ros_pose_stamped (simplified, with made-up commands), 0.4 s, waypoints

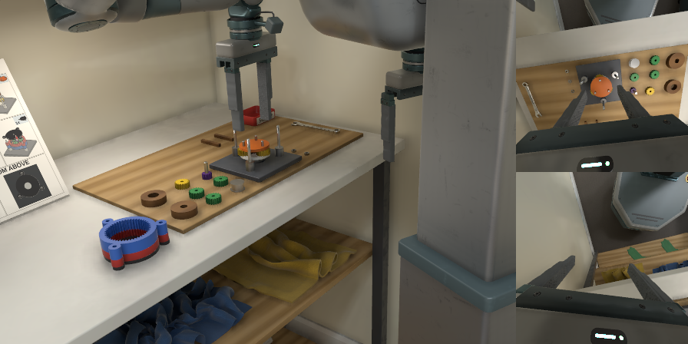R 415 -318 31, 0 0 -100, 0 100 0, 128. L 573 -25 112, -1 1 -100, -38 92 1, 74. Base. Camera -481 467 486, 83 -39 -39, -45 -89 -7
right_pose: {position: {x: 0.4149, y: -0.3175, z: 0.0310}, orientation: {x: 0.000, y: -1.000, z: -0.001, w: 0.001}}
right_gripper: {position: 0.1280}
left_pose: {position: {x: 0.5732, y: -0.0247, z: 0.1122}, orientation: {x: 0.195, y: -0.981, z: -0.004, w: 0.005}}
left_gripper: {position: 0.0735}
base: {forward: 0.0000, left: 0.0000, turn_left: 0.000}

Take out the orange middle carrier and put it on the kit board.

right_pose: {position: {x: 0.4147, y: -0.3169, z: 0.0313}, orientation: {x: 0.000, y: -1.000, z: 0.000, w: 0.001}}
left_pose: {position: {x: 0.5750, y: -0.0253, z: 0.0640}, orientation: {x: 0.190, y: -0.982, z: -0.001, w: 0.000}}
